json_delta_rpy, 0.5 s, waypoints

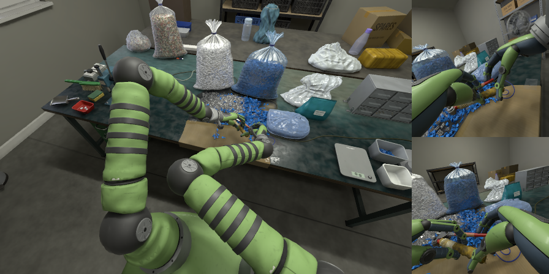R 674 -38 126, 47 51 -72, 81 -57 13, 63, tips 15 1 146, 23 78 144, 6 81 144. L 671 31 115, 10 -35 -93, -71 63 -31, 12, tips 19 -59 143, 25 -86 145, 6 -85 146. Camera 46 23 838, 58 17 -79, 28 -96 0

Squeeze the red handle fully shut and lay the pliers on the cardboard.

{"right": {"position": {"x": 0.3, "y": -0.1, "z": -0.1}, "rotation": {"roll": -0.1, "pitch": 0.3, "yaw": 0.8}, "grip": 0.38, "thumb": {"thumb_x": 0.0, "thumb_y": 9.0, "thumb_z": 1.0}, "index": {"index_x": -0.5, "index_y": -6.4, "index_z": -0.9}, "middle": {"middle_x": -0.1, "middle_y": -6.4, "middle_z": -1.1}}, "left": {"position": {"x": -0.4, "y": -0.1, "z": 1.3}, "rotation": {"roll": -0.3, "pitch": 0.0, "yaw": -0.7}, "grip": 0.00, "thumb": {"thumb_x": 2.1, "thumb_y": -22.5, "thumb_z": -9.1}, "index": {"index_x": -0.5, "index_y": 15.3, "index_z": -1.5}, "middle": {"middle_x": 0.6, "middle_y": 11.1, "middle_z": -2.1}}}
